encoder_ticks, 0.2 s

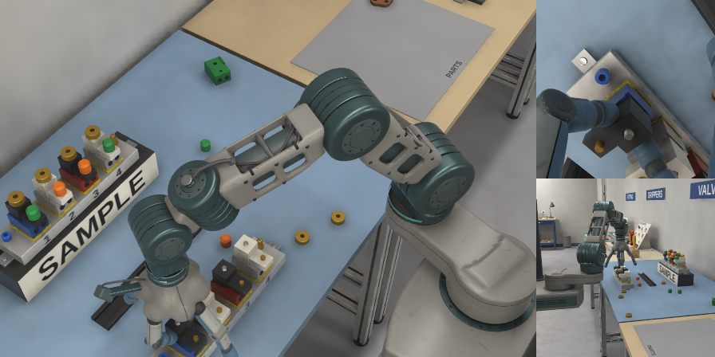R joints 14 -76 33 83 0 64 148, 434 351 86, 0 0 -100, 6 -100 0, 24, tips 0 -22 156, 98 0 155, 0 22 156, -98 0 155. Torso joints 577. Base. Camera -19 742 1149, 37 -52 -77, -82 -57 0
2212,1184,2423,2990,2047,2781,3732,24,0,-22,156,98,0,155,0,22,156,-98,0,155,577,0,0,2048

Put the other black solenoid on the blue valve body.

2213,1184,2424,2991,2047,2777,3733,9,0,-16,154,98,0,155,0,12,152,-98,0,155,577,0,0,2048
